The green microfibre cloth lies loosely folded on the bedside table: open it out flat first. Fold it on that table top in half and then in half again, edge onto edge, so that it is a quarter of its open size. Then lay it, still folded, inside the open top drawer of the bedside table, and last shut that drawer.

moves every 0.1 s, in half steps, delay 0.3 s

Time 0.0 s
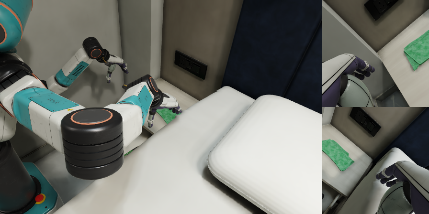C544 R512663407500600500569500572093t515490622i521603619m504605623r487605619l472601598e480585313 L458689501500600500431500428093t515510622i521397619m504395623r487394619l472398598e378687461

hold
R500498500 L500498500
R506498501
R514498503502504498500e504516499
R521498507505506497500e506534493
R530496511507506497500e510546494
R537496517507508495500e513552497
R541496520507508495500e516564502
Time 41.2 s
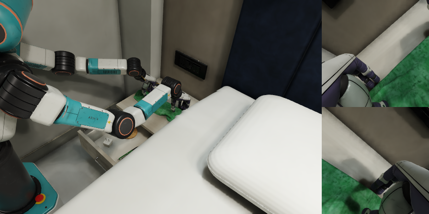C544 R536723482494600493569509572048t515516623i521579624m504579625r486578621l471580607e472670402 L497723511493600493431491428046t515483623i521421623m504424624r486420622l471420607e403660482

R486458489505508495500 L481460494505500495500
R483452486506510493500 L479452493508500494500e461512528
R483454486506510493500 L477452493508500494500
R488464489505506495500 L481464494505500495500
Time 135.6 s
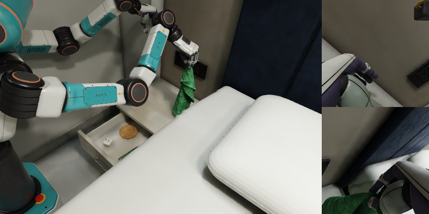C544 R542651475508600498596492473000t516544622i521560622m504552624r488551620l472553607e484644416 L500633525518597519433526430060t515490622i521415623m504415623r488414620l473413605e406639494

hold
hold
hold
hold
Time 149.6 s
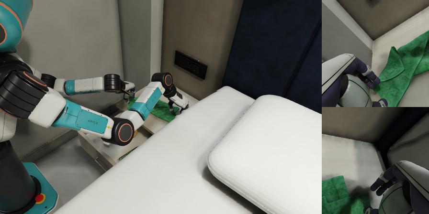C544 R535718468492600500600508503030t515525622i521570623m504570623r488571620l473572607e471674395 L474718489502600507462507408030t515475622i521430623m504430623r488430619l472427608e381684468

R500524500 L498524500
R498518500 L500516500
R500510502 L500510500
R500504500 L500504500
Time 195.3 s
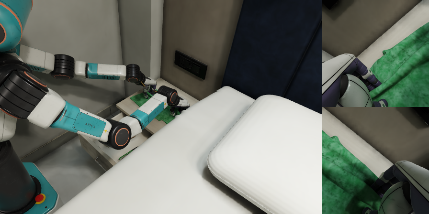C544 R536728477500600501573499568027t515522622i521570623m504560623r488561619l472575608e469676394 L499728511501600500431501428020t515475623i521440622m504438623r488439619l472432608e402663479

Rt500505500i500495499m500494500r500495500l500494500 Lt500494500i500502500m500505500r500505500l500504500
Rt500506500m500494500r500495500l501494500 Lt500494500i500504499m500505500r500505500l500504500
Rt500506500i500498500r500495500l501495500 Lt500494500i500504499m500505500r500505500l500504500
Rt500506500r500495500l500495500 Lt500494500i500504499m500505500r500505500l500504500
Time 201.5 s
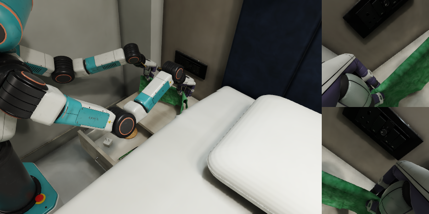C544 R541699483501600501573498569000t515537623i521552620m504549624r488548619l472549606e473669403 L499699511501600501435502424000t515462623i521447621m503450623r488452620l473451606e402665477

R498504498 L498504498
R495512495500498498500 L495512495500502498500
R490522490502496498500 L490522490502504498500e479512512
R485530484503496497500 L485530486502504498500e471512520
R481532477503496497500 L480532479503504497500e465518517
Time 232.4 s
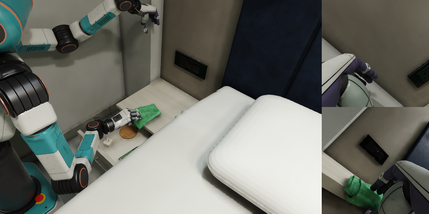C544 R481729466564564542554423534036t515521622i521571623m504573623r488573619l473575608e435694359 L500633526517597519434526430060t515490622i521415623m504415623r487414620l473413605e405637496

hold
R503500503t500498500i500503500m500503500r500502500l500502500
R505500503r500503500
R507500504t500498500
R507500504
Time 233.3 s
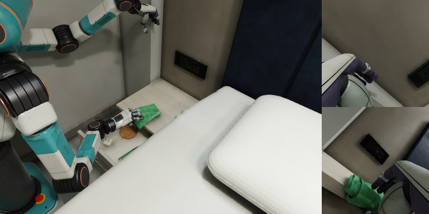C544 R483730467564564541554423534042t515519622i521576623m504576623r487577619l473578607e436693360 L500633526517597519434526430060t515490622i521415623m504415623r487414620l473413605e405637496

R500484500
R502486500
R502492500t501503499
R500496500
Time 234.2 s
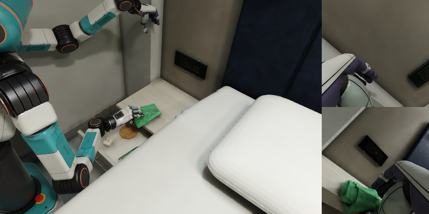C544 R484725467564564542554423534041t515519621i521576623m504576623r487577619l473578607e436693359 L500633526517597519434526430060t515490622i521415623m504415623r487414620l473413605e405637496

R502502502t500504500i500491500m500495500r500495500l500495501
R502502502t500505500i500492500m500495500r500495500
R502502502t500499500i500491499m500495500r500495500l500495500
R503502503i500492499m500495500r500495500
Ri500494499m500495500r500495500l500496500
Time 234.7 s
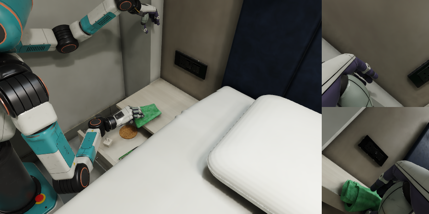C544 R484726468564564542554423534034t515521622i521567623m504572623r487572619l473574608e436693359 L500633526517597519434526430060t515490622i521415623m504415623r487414620l473413605e405637496

Rt501500500m500495500r500495500l500495500
Ri500496499m500495500r500495500l500494500
Ri500496499m500495500r500495500l500495500
Rm500495500r500495500l500495500
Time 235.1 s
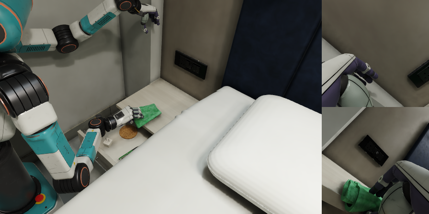C544 R484726468564564542554423534029t514519622i521560622m504566623r487567619l473570608e436693359 L500633526517597519434526430060t515490622i521415623m504415623r487414620l473413605e405637496

Rm500495500r500495500l500496500
Rm500495500r500495500l500496500
Rm500495500r500495500l500496500
Rm500495500r500495500l500496500
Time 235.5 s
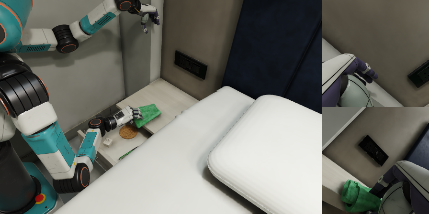C544 R484726468564564542554423534023t514519622i521556621m504559623r487560619l472563608e436693359 L500633526517597519434526430060t515490622i521415623m504415623r487414620l473413605e405637496

Rm500495500r500495500l500495500
Rm500495500r500495500l500495499
Rm500495500r500495500l500495499
Rt501505500i500503501m500498500r500498500
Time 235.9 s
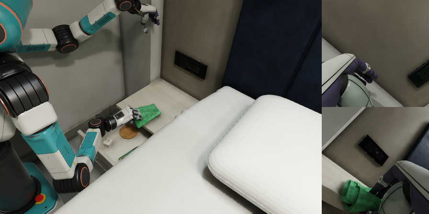C544 R484726468564564542554423534020t514519622i521556621m504554623r487554620l472558608e436693359 L500633526517597519434526430060t515490622i521415623m504415623r487414620l473413605e405637496

Rt501511499i500501500m500499499r500498500l500497500
Rt501513498i500498499m500498498
R500496498t502513498
R500494498
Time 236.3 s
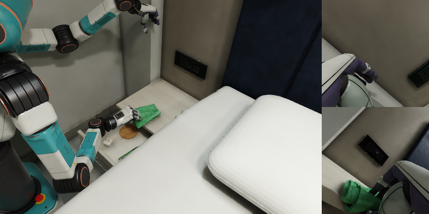C544 R484726468564564542554423534019t514520622i521557622m504550623r487550620l472553607e436693359 L500633526517597519434526430060t515490622i521415623m504415623r487414620l473413605e405637496

R499492496i500499500
R495492495
R495494495
R495494497t501507499i500498500r500499500l500499500
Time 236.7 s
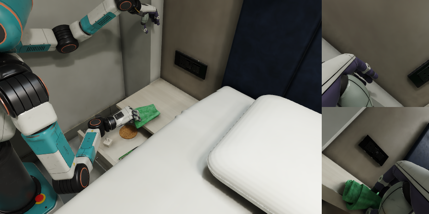C544 R483726467564564541554423534011t514526622i521555621m504550622r487549620l472551606e436693359 L500633526517597519434526430060t515490622i521415623m504415623r487414620l473413605e405637496

R497494497t501505499i500499500
R498494498i500498499m500496499
R500494498t501506499i500497499m500495499
hold
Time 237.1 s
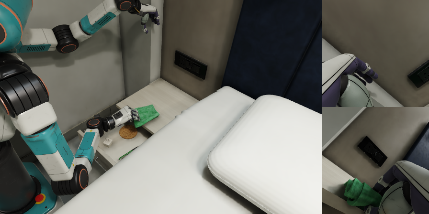C544 R482724466564564542554423534009t515528621i521555621m504551623r487549620l472551606e436693357 L500633526517597519434526430060t515490622i521415623m504415623r487414620l473413605e405637496

hold
R500498500m501496499
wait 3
Rt500507498
hold
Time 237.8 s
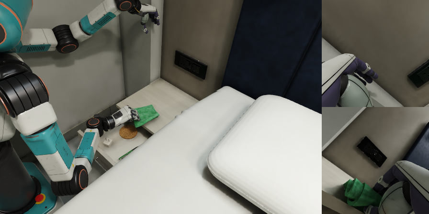C544 R482724466564564542554423534009t515528622i521554621m504549624r487548620l472550606e436693357 L500633526517597519434526430060t515490622i521415623m504415623r487414620l473413605e405637496

hold
R500492500500502502500
R500482500498504502500
R502470502497504503500
R503460503497506505500
R502454500496508507500e495502505
R500452498496508507500
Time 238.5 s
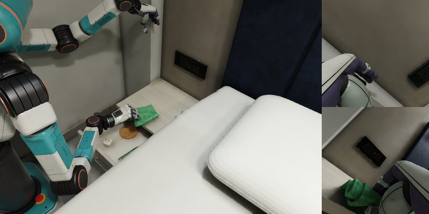C544 R483720466564566539556425534009t515528622i521554621m504549624r487548620l472550606e435693357 L500633526517597519434526430060t515490622i521415623m504415623r487414620l473413605e405637496

R497448493496510507500
R493446486496512509500
R490446481496514509500t501508498i500497499
R488450479496514509500
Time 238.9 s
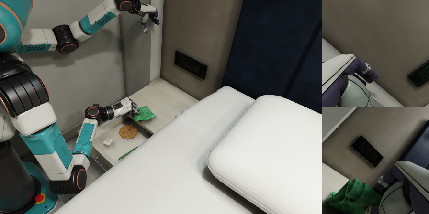C544 R483711466563570534562428533009t515528622i521554621m504549624r487548620l472550606e434694358 L500633526517597519434526430060t515490622i521415623m504415623r487414620l473413605e405637496

R488460473496512509500t501507498e487502501
R485472466496510507500e503498488
R482484461497506505500e499496477
R482494461499506504500e490498473
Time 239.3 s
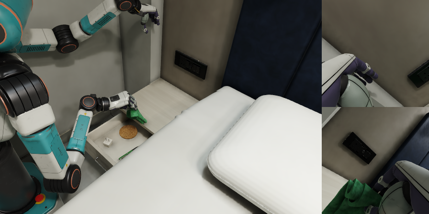C544 R481700462560576526570434529008t515528622i521553620m504550624r487548620l472550606e428695360 L500633526517597519434526430060t515490622i521415623m504415623r487414620l473413605e405637496

R488498471500504502500e489498477
R492498482500502502500e493498486
R496498491
hold
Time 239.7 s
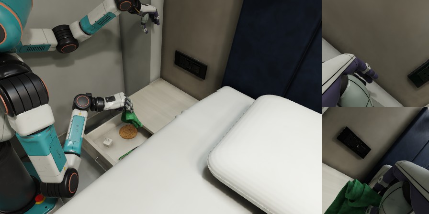C544 R477698453558578521574438526008t515528622i521553620m504550624r487548620l472550606e427694354 L500633526517597519434525430060t515490622i521415623m504415623r487414620l473413605e405638496

hold
hold
hold
hold
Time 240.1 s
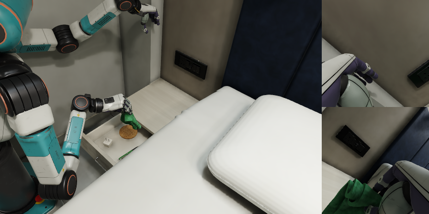C544 R476698451558579521574438526008t515528622i521553620m504550624r487548620l472550606e427694354 L500633526517597519434526430060t515490622i521415623m504415623r487414620l473413605e405637496

hold
hold
hold
hold
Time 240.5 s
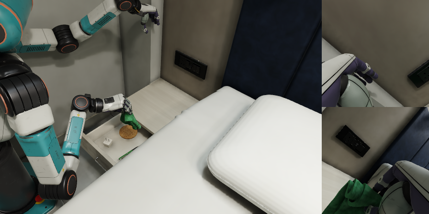C544 R476698452558579521574438526008t515528622i521553620m504550624r487548620l472550606e427694354 L500633526517597519434526430060t515490622i521415623m504415623r487414620l473413605e405637496

hold
hold
hold
hold
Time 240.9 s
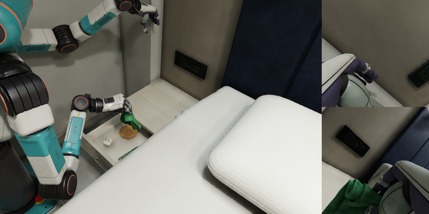C544 R476698452558579521574438526008t515528622i521553620m504550624r487548620l472550606e427694354 L500633526517597519434526430060t515490622i521415623m504415623r487414620l473413605e405637496

hold
hold
hold
hold
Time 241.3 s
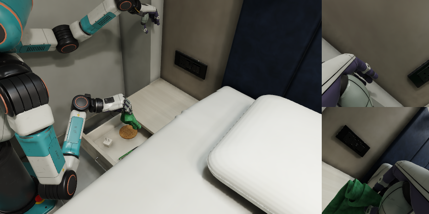C544 R476698452558579521574438526008t515528622i521553620m504550624r487548620l472550606e427694354 L500633526517597519434526430060t515490622i521415623m504415623r487414620l473413605e405637496

hold
hold
hold
hold
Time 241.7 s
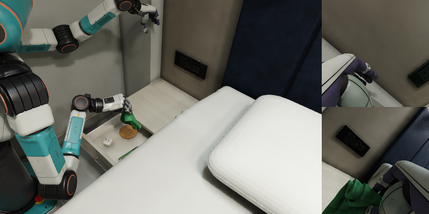C544 R476698452558579521574438526008t515528622i521553620m504550624r487548620l472550606e427694354 L500633526517597519434526430060t515490622i521415623m504415623r487414620l473413605e405637496

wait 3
R502510500
R506526501
R510542502
R513550505
R513556507
R515556507
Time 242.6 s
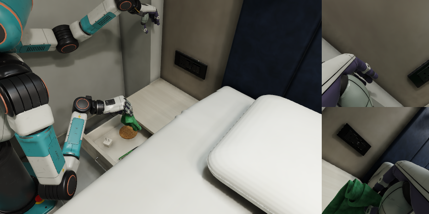C544 R477703452558579521574438526008t515528622i521553620m504550624r487548620l472550606e427694353 L500633526517597519434526430060t515490622i521415623m504415623r487414620l473413605e405637496

R515550507e513500507
R515542507
R514536509
R514532509
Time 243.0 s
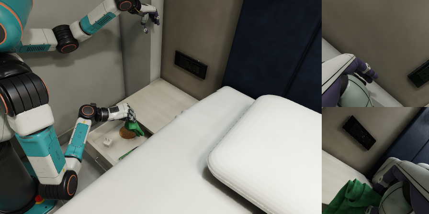C544 R481716454558579521574438526008t515528622i521553620m504550624r487548620l472550606e428694354 L500633526517597519434526430060t515490622i521415623m504415623r487414620l473413605e405637496

R513530507
R509528504
R502524500500500502500
R495520495497500503500
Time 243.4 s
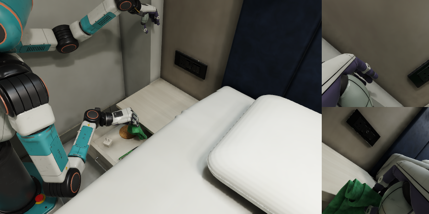C544 R484723455558579521574438526008t515528622i521553620m504550624r487548620l472550606e429694356 L500633526517597519434526430060t515490622i521415623m504415623r487414620l473413605e405637496

R487520485496500507500
R480522479497502512500
R477522476497502512500
R477522474495502513500
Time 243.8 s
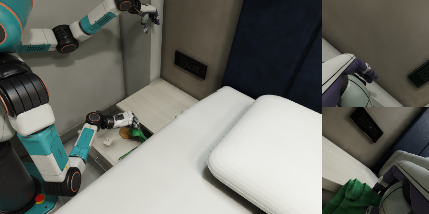C544 R483729454556581520576441527008t515528622i521553620m504549624r487548620l472550606e429694356 L500633526517597519434526430060t515490622i521415623m504415623r487414620l473413605e405637496

R479522475494502515500e494496482
R477524476494502515500
R479526477494500515500
R480528479494500517500
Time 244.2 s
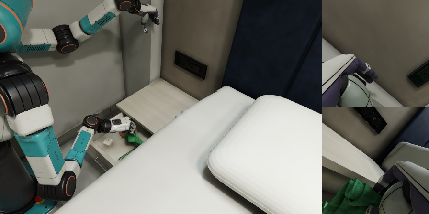C544 R478734449547587516582450527008t515528622i521553620m504549624r487548620l472550606e426694352 L500633526517597519434526430060t515490622i521415623m504415623r487414620l473413605e405637496

R482528480494500519500
R480526479494500519500
R480528479494500517500
R482528480494500517500
